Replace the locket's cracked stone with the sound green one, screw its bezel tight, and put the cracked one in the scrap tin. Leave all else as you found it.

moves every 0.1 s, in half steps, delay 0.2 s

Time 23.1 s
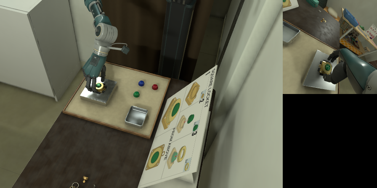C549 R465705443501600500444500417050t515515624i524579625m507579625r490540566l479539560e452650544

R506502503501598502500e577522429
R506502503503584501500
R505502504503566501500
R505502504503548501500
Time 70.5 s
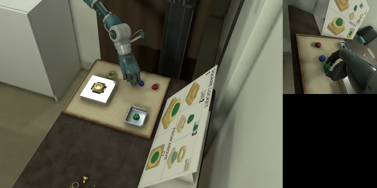C549 R502712459500600500544500410017t515530624i524563625m506561625r490540560l479540554e442637542

R454444480t501506499i499496499m500497499r499501499l500501499
R423472470
R406490464
R404496460
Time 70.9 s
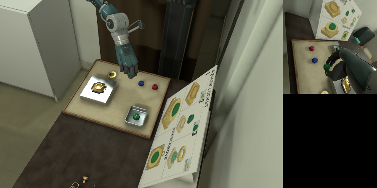C549 R497699457500600500543500410017t515530624i524563625m506561625r490541559l478541554e437630541

R405498462
R410498463r500501499
R431506472t501507498l500500499
R456512483t501508498i499495499m500496498r500501498
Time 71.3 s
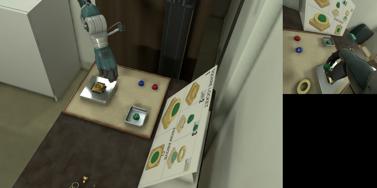C549 R476698448500600500543500410017t515530624i524563625m507561625r490541559l478541553e433622540

R482514492r500501498l500500499
R496510498t500504499i499496499m500497499r500501499
Rl501500500
Rr500500501l501500501
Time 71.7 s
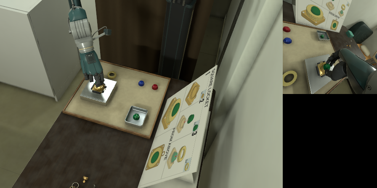C549 R465700443500600500543500410017t515530624i524563626m507561625r490542557l478541552e433621538

R502500503t501505499i500497499
hold
hold
hold
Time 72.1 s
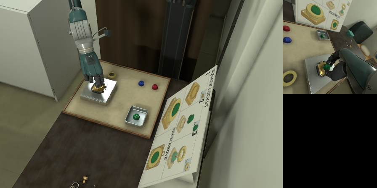C549 R465700443500600500543500410017t515529624i524562626m507561625r490543558l478541552e433621538

R504508500
R503516498
R503516501
R503512501
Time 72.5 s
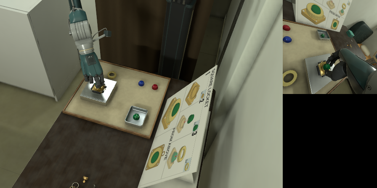C549 R465702443500600500543500410017t515529624i524562625m507561625r490543558l478541553e433622538

R503510501
R503508501
hold
R504502502
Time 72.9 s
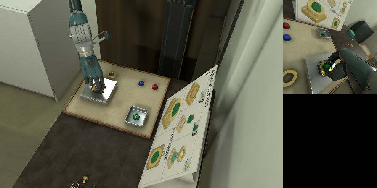C549 R465705443500600500543500410017t515529624i524562625m507561625r490543558l478541553e434623537

Rt500507499
Rt500506499m500498499
hold
Rt500508498i499496499
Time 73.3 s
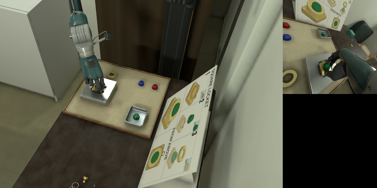C549 R465705443500600500543500410017t515529624i524562625m507560625r490543558l478541553e434624537

Rm500497499r500500499l500500499
R504502502500498500500t500504499i500498499m500499499
R503502501500496500500t500499500i500501500m500500501r500500501l500500501
R503500501t500499500m500501500r500500501l500500501
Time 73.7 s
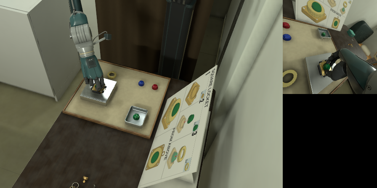C549 R465705443500600500543500410017t515529624i524562625m507561625r490543557l478541552e435624537

Rt500498500i500502500m500502500
Rt500498500i500503500m500504500
Rt500497500i500504500m500505500
R504488502500496500500t500492500i500511500m500513501r500499503l500500502
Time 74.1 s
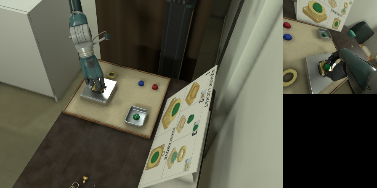C549 R465705443500600500544500410020t515527624i524564625m507561624r490543558l478541553e435624537

R504472502500490500500t500487500i500514500m500520501r500498504
R506462506500482500500t500490500m500514501r500499502l501498503
R512466516500476500500t500495500i500505500m500505500r500500502l501499502
R516476528500470500500r500500502
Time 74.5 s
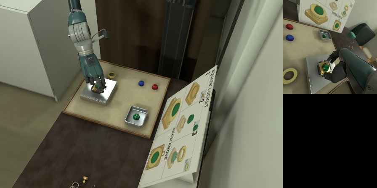C549 R465702444500600500549500413045t515517625i524577625m507578625r490541561l478541555e434623537

R521490537500466500500l500500502e493492513
R523498540502466499500m500499500r500500502
R523500540502466499500r500500502l500500502
R523500540500464500500r500500502l500500501
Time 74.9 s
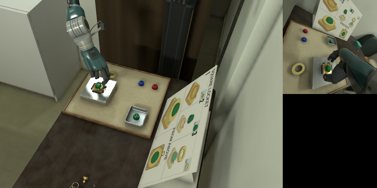C549 R468698450500600500568500426050t515514624i524579625m507580625r490541563l478540557e432620540

R523498540500464500500
R523498540502466499500r500499501l501499501
R524500542502466499500
R523500540501464502500
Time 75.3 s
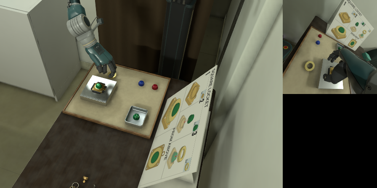C549 R472697458500600499584500446050t515514625i524579625m507579625r490541565l478540559e432620543

R523500540501464502500
R518510531502468499500
R512526521502470499500
R508534509500474500500e511514478
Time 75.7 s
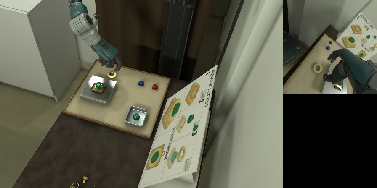C549 R477698467500600500595500470050t515514625i524579625m507579625r490540566l479539560e432621544

R505534504500478500500
R501528502500486500500
R503518501
R503508501501498502500
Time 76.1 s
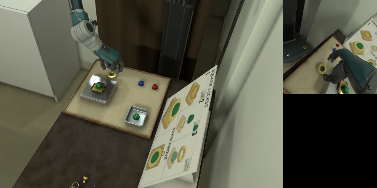C549 R478705469500600500599500488050t515514625i524579625m507579625r490540566l479539560e434623540

hold
hold
hold
hold
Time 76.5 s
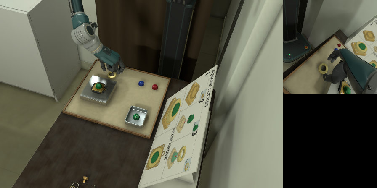C549 R478707469500600500599500490050t515514625i524579625m507579625r490540566l479539560e435625539

R501510502
R500522504
R501526506
R502524503
R501520502
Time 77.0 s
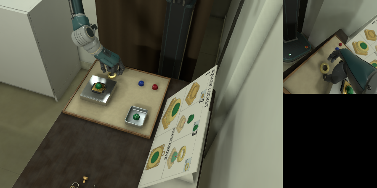C549 R477710469500600500599500490050t515514625i524579625m507579625r490540566l479539560e435626539

R501516502
hold
R503502501
hold
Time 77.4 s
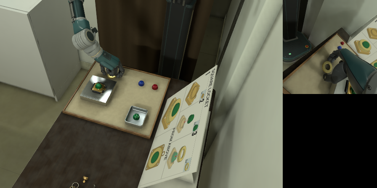C549 R477714469500600500599500489050t515514625i524579625m507579625r490540566l479539560e437628538

hold
R503498501500498500500t500506500i500494500m500495500
R503498501500496500500t500510500i500490500m500490500
R502498499500496500500t501505500i500498500m500498500r500500499l500500499
Rt501506499i499498500m500498500r500500497l500500498
Rt501507498i499497499m500497499l500500497
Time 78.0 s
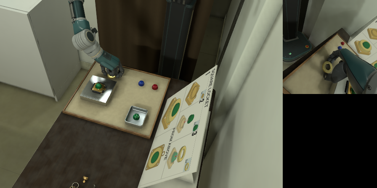C549 R477714469500600500600500491040t515519625i524574625m507574625r490540566l479539560e437629538

R503500501t500505499i499495499r500500497
Rr500500497l501500498
Ri500496500l501501498
Ri500497500m500499500r500501498l500501498
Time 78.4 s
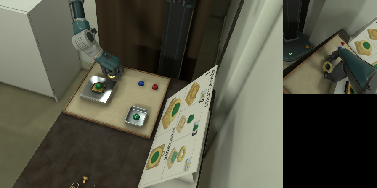C549 R477714469500600500600500492037t515521624i524573625m507573625r490540563l479539557e437629538

R501498502t500504500i500498500
hold
R503496501
hold
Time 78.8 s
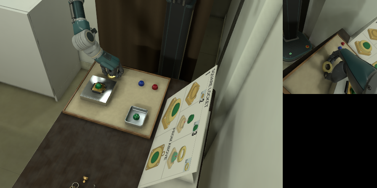C549 R477714469500600500600500492037t515521624i524573625m507573625r490541560l479540554e437629538

R503494501
R503480501500494500500
R502460499500488500500
R502440499500482500500e486470492
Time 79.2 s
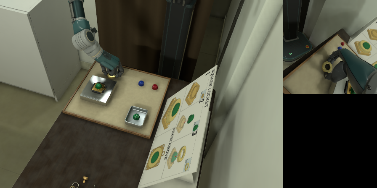C549 R477713469500600500600500492037t515521625i524573625m507573625r490541560l479540554e437628538

R501430497500476500500
R494440485500472500500
R489462472503468501500t499505499
R485482458503466501500t499506499i500496500m500497500
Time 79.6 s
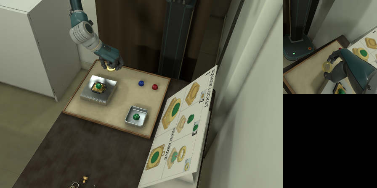C549 R477702469500600500600500505037t515521625i524573625m507573625r490541560l479540554e434623537

R482492448500466500500m500497499r500501500
R479498447500466500500t501506499i500496499r500501499
R478498448501466502500
R478498448501464502500
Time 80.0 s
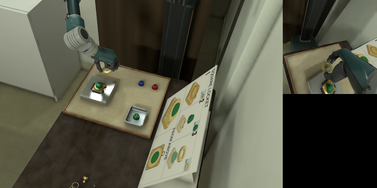C549 R473697459501600500595500532036t514521624i524573626m507572625r490541560l479540554e438622525

R479500450500464500500
R482500455500470500500
R487498464499474503500
R492500477499482503500
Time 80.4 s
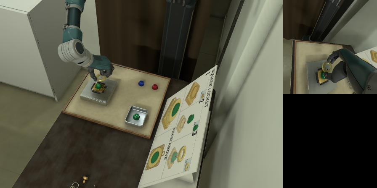C549 R468697448501600500583499555036t514521624i524572625m507572625r490542559l479540554e449622508

R497504490
R499504498501498502500
hold
hold
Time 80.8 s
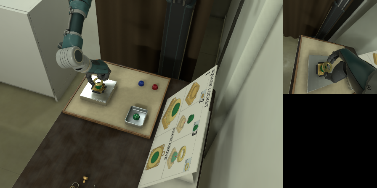C549 R466698443501600500577499564036t514521624i524572625m507572625r490542559l479540554e457621499

R503498501498500501500
hold
Rt502507499i499497500l500501499
hold
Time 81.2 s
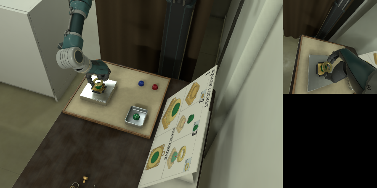C549 R466698443500600500577500564036t514521624i524572625m507572625r490542559l479540554e458621499

hold
R505512504t501505499m500499500l500500501
R505524504r500500501
R505528504t500505499
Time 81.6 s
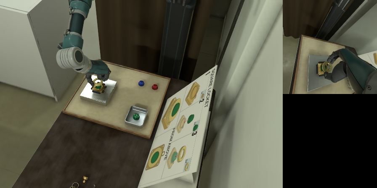C549 R466698443500600500577500564036t515521624i524573626m507572625r490542559l478541553e457621499

R504522502
R504516502
R503510501
R504506502
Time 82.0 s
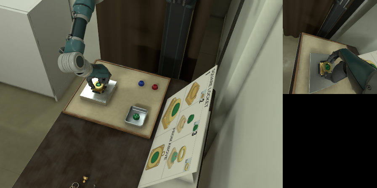C549 R466704443500600500577500564037t515521624i524573626m507573625r490542560l478541554e461624497

hold
R504500502
Rt500506499m500498499
Rt500507499
Rm500498500r499500499
R504500502500502500500t500508499i499495499m500497500l501500499
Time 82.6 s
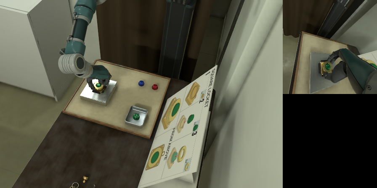C549 R466705443500600500577500564036t515521624i524573626m507572625r490542560l478541554e462625497

R502498503500512500500t501510498i499494498m500496499r500501498l501500498
R502498503500526500500t501511498i499494499r500501498l500501498e482498513
R501500502500548500500t501509498i499495499r500501498l500501498
R501500502498566501500t501508499i500496500m500498500
R502500503498584501500
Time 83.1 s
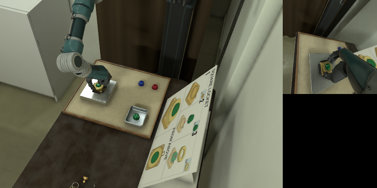C549 R466705443500600500585500553036t514521624i524572625m507572625r490542558l478541552e460624498

R501500502498596501500t501509499i499495499m499497500e433508588
R501500502498602501500t502511499i499494499m499496499r500500499
R501500502498602501500
R501500502497596499500t502511498m500496499e455494583
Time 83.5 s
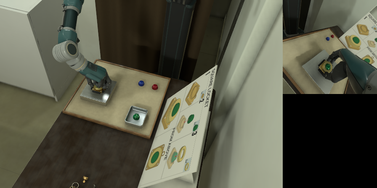C549 R465705443499600500600501501036t514521624i524572626m506572625r490543557l478542552e447626514

R501500502496588500500r500501499
R501500502497578502500
R502500503498566501500
R504500502500558500500
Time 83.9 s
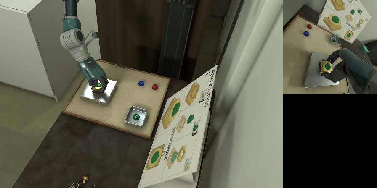C549 R465705443500600500572501430035t514522624i524573626m506572625r490543556l478542551e437624531

R503500501500556500500t502509499
R504500502497556499500t503510498e501514522
R504500502498558501500
R504500502500560500500
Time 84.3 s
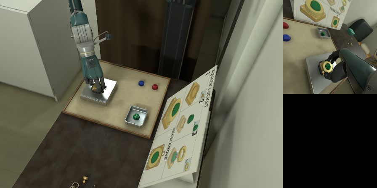C549 R465705444500600501535501407035t514521625i524572626m506572625r490543556l478542551e434621536

R503502501500566500500t502510498
R503502501499584503500
R503500501499598503500
R503500501498604501500e552562475
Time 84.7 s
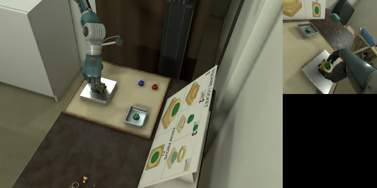C549 R465705444501600500497500400035t515522624i524572626m506572625r490543556l478542551e437630541

R503500501499606503500
R503500501501606502500
R504500502501604502500e570544437
R504500502501604502500
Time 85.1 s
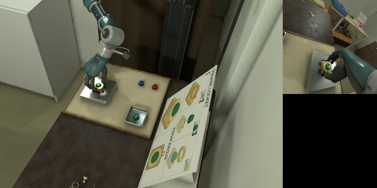C549 R465705444501600499424500436035t514521624i524572626m506572625r490543556l478542551e447643537

R504500502501600502500
R505500504503588501500
R505500504503572501500e552504445
R504500502503552501500
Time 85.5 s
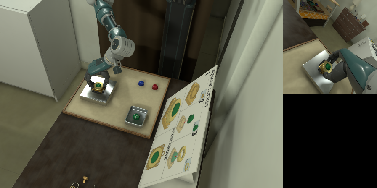C549 R465705444500600498400500504035t514521624i524572626m506572625r490543556l478542551e463651525

R504500502503532501500
hold
R504500502500504500500
hold
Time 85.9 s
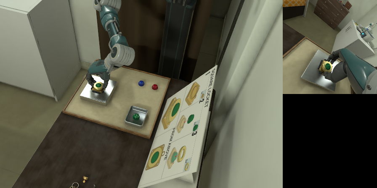C549 R466705444500600500407500537035t515521624i524572626m506572625r490543556l478542551e471652517

hold
R504500502500502500500t501506499i499496499m500498499
R504500502500504500500t500501500i500499500m500499500
Rt500499500i500501500m500501500
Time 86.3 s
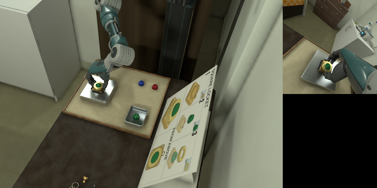C549 R466705444500600500407500537035t515521624i524572626m506571625r490543556l478542551e472652516

Rt500499500i500501500m500502500
R503500501500488500500t500498500i500502500m500503500
R502500499500472500500t500497500i500502500m500503500
R500498500500454500500t500495500i499506500m500506500r500498502l500499502
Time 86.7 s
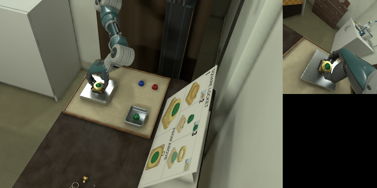C549 R466706444500600500408500538039t515520624i525574626m506573625r490543556l478542551e472652516

R500496500500436500500i499505500r500497504l500498503
R498496501500418500500i499503500r500498507l501497504e436482553
R500496500500404500500l501499505
R500496500502400499500i500499500r500499503
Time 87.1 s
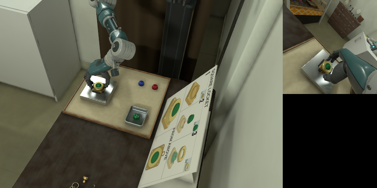C549 R466705444500600500400500499049t515515624i524580626m506579625r490541559l478540554e466652522

R501498502502398499500r500500502l500500503e426458560
R502498499499398498500r500500502
R502496499499398498500r500500502
R502496499499398498500e443436532
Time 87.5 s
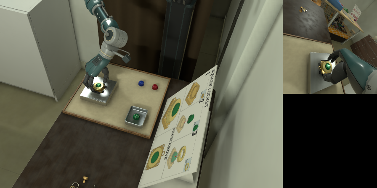C549 R465705444500600501427500431050t515515624i524579626m506579625r490540564l479539559e450645535

R502498499501400497500
R499496498501414497500
R499496498499428498500
R499496498499436498500
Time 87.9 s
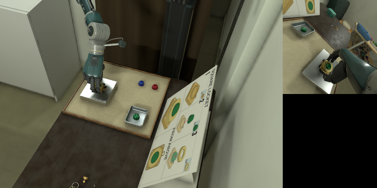C549 R466705444499600501493501400050t515515624i524579626m506579625r490540566l479539559e438632541

R501496497499440498500
R500496496499444498500
R501496497500446500500
R501498497500442500500
